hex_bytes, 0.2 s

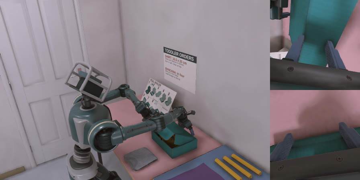R 316 978 1397, 33 93 18, 44 1 -90, 98. L 93 871 1339, 52 81 27, -72 59 -38, 46. Base. Camera 1055, -3 41 91, 100 8 0

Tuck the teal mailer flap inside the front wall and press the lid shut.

7FB8008068008008001B180080080080080080093D800800800
